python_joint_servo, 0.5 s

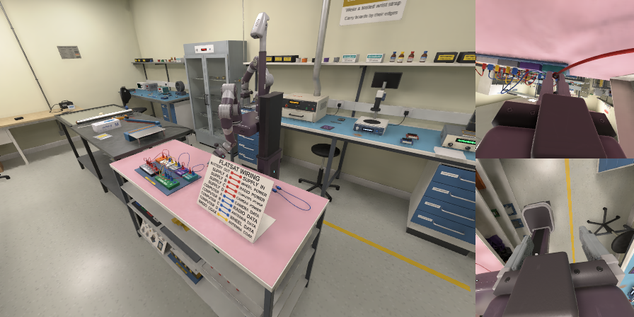R joints 19 -19 43 110 0 46 -19, 308 -273 312, 0 0 -100, 0 -100 0, 94. L joints 119 33 83 93 -40 -76 158, 70 457 64, 29 76 -58, -94 35 -1, 11. Torso joints 853. Base. Camera -903 1269 773, 58 -67 -47, -77 -64 -3
right.servo_j([0.329, -0.330, 0.744, 1.923, 0.000, 0.804, -0.329])
right.gripper.move(0.094)
left.servo_j([2.072, 0.581, 1.454, 1.617, -0.691, -1.324, 2.760])
left.gripper.move(0.011)
torso.move(0.853)
base.move(0.000, 0.000, 0.000)

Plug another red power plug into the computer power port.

left.servo_j([1.948, 0.419, 1.432, 1.747, -0.575, -1.260, 2.587])
left.gripper.move(0.000)
